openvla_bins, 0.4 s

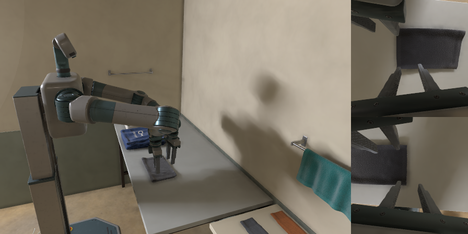R -113 312 1387, 0 91 42, 25 40 -88, 52. L -33 277 1485, -9 92 39, -52 -37 77, 51. Base. Camera 900, 2 -93 -36

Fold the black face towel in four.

122 133 134 135 114 120 103 135 144 107 131 146 141 102 128 128 128
